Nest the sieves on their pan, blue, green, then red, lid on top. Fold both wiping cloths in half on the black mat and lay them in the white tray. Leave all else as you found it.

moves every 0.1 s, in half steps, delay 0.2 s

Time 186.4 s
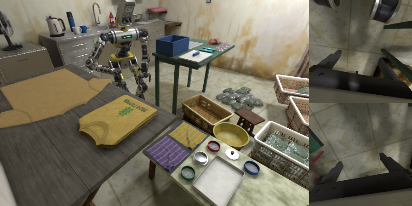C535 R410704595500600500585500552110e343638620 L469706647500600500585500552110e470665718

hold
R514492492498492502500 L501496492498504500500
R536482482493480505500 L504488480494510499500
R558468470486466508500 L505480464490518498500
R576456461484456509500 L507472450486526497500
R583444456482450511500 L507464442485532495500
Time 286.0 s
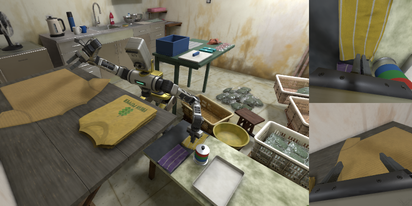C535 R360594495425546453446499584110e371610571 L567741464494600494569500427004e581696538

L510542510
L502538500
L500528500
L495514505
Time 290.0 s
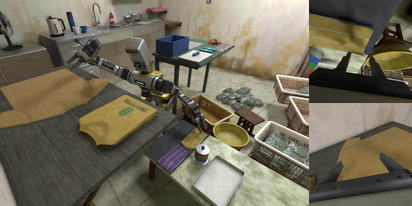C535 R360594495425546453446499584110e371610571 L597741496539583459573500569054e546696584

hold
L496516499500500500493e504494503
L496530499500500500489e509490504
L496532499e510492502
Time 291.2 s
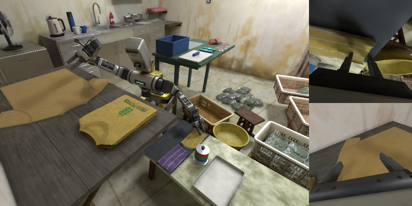C535 R360594495425546453446499584110e371610571 L596750495539582458573501569035e546696584

L493506495500500500493e508498499
L491506492
L493506493502500502492
L491506492
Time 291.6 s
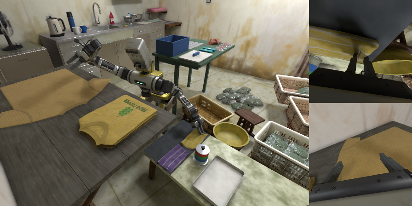C535 R360594495425546453446499584110e371610571 L595750494539582458573500569020e547696583

L491506494500500500494
L489506492500500500494e501502496
L491506492e511496496
hold
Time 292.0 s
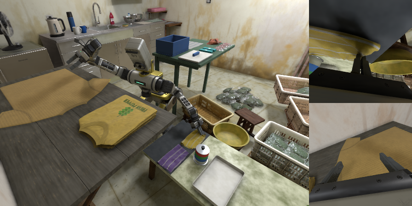C535 R360594495425546453446499584110e371610571 L594750493540582459572500569004e547697583

hold
hold
L502500502e498500502
L506494509e495498505
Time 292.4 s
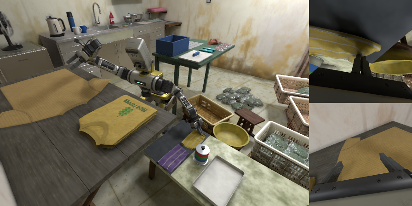C535 R360594495425546453446499584110e371610571 L594750493540582459572499569004e548696583

L512490512e495496507
L514486513e495494505
L510492510e495496503
hold
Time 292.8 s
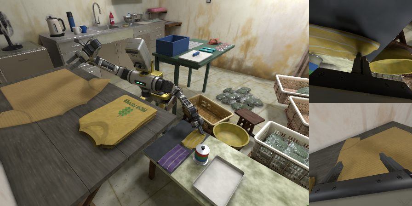C535 R360594495425546453446499584110e371610571 L595749494539582459572500569004e547695583

hold
hold
L498492498e498504498
L497480493e497508495
L496468489502500498500e503506492
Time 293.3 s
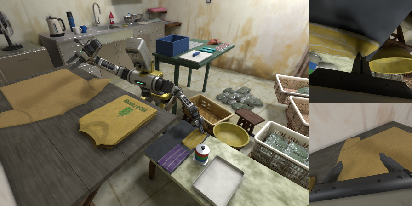C535 R360594495425546453446499584110e371610571 L596748495539582459572500569004e547695584

L497456485e510508490
L500442480502500498500e517512483
L500428476503500496500e523518474
L503414472503500496500e536518462
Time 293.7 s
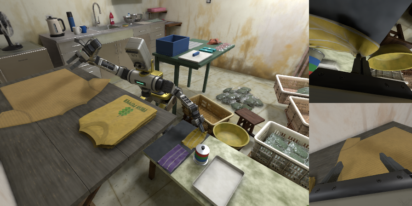C535 R360594495425546453446499584110e371610571 L596741493540583460572499569004e548696582

L505412470503500496500e550508458
L504444480
L501482494502500498500
L502498500
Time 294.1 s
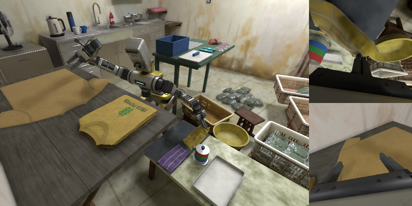C535 R360594495425546453446499584110e371610571 L596724487541582461572496569004e555699575

hold
hold
hold
L512500488500508500500e503510486
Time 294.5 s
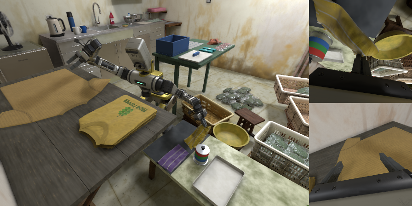C535 R360594494425546453446499584110e371610571 L596721486542583462573495569004e558699574

L525500472500516500500e509518471
L534500459500522500500e527508466
L535500452500526498500e532508461
L534498447500528498500e529512452
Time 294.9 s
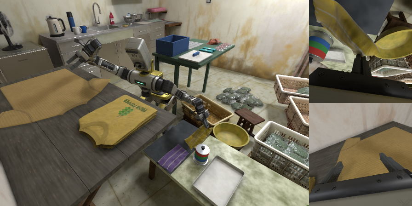C535 R360594494425546453446499584110e371610571 L599721483539583460576495564004e559701571

L533498445498528500500e533504455
L531496445498528500500
L527496442500528498500
L525494442500528498500
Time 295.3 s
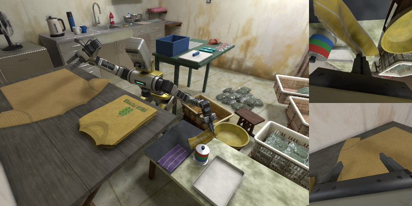C535 R360594494425546453446499584110e371610571 L607722471529583451589496545004e566702561

L523494443500526498500
L519492451498522498500
L515492462498516498500
L510494479498508498500
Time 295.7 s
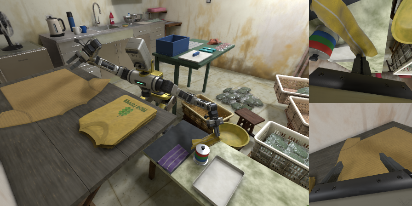C535 R360594495425546453446499584110e371610571 L611721459519583447596495528004e575698552

hold
hold
hold
hold
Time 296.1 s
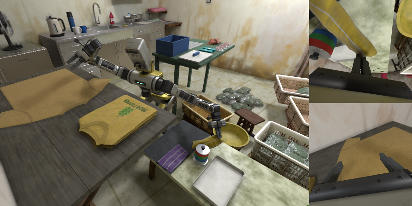C535 R360594494425546453446499584110e371610571 L612721454514583446598496519004e578697547

L506494501
L508494501
L510494502
L510492502
hold
L510492502
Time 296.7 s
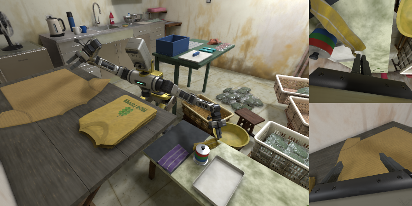C535 R360594494425546453446499584110e371610571 L613721454514583445598496519004e578697547

hold
L512492502
hold
L512492502
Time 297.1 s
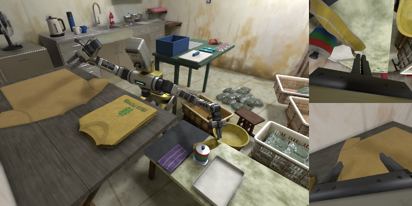C535 R360594494425546453446499584110e371610571 L613720454514583446598496519004e578697547

hold
L510492502499498496500
hold
hold
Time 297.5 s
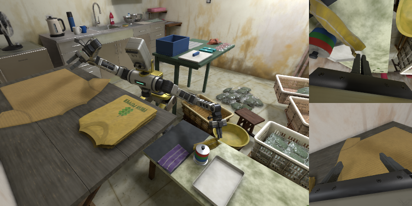C535 R360594494425546453446499584110e371610571 L613720454513583446598497519004e578696547

L506494503
hold
hold
hold
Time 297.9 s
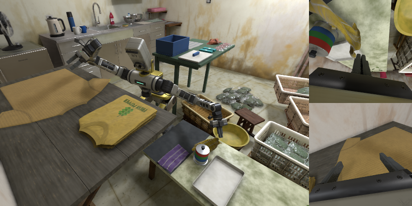C535 R360594494425546453446499584110e371610571 L615719454515582445598495520003e578696547

hold
hold
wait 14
L498510520508496503500
L498522544515490507500
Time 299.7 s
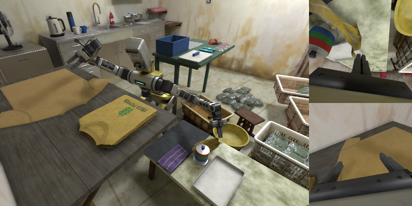C535 R360594495425546453446499584110e371610571 L615719454516582445598495520003e578696547

L496530564523486510500e485512516
L490534575526484513500e481518515
L481534580528482513500
L473530580528480511500
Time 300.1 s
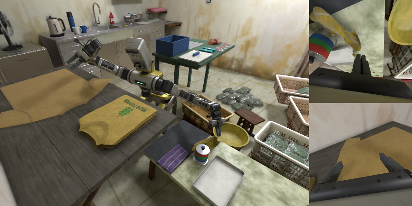C535 R360594495425546453446499584110e371610571 L614723463515588455597497526003e577697550

L465526577529480509500
L460522576529482509500
L454520573529482509500
L450518570529480507500
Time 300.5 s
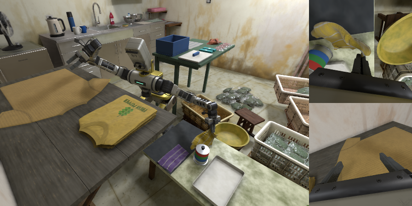C535 R360594495425546453446499584110e371610571 L609730480512596476592498539003e574697556

L447518567530480505500
L443518565528482505500e489490526
L440520562528482505500e489490524
L438520560528482505500
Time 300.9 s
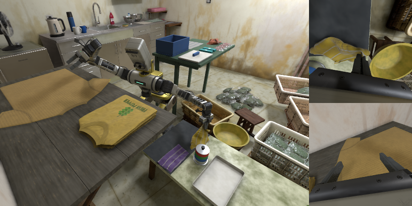C535 R360594495425546453446499584110e371610571 L598734495509600499586493551003e571697562

L437522553526482503500
L436522549526482503500e486506512
L433524545526484503500e500490512
L433524543524486500500e510480510
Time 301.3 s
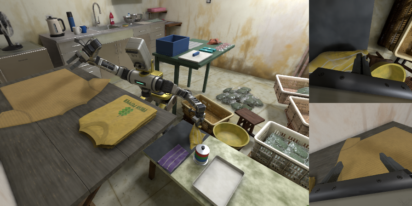C535 R360594495425546453446499584110e371610571 L586738507506598517579485559003e567696567

L441520536520486500500e511480506
L454516528516488501500e510486502
L475508516e506492499
L491502506
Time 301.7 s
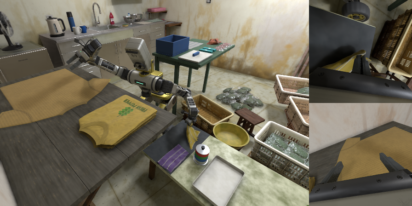C535 R360594495425546453446499584110e371610571 L570743518502593537571473565003e568693569

hold
hold
L500500502
L501500504
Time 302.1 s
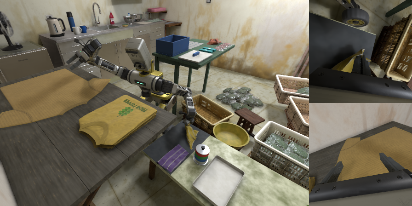C535 R360594495425546453446499584110e371610571 L567744520500592540569471566003e569692570

L501500506
L501500506
L499500506502500500500
L499498506
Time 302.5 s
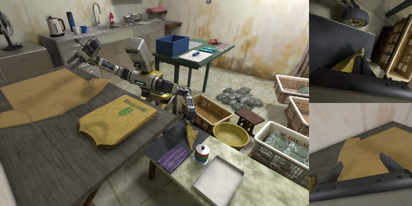C535 R360594495425546453446499584110e371610571 L567744521500592540569471566003e568692570

hold
hold
hold
L501500504
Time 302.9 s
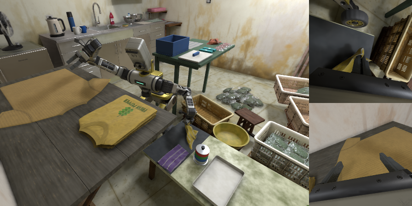C535 R360594495425546453446499584110e371610571 L567744521500591541569471566003e568691571

L501500506
L501500506
L501500506
L501498508
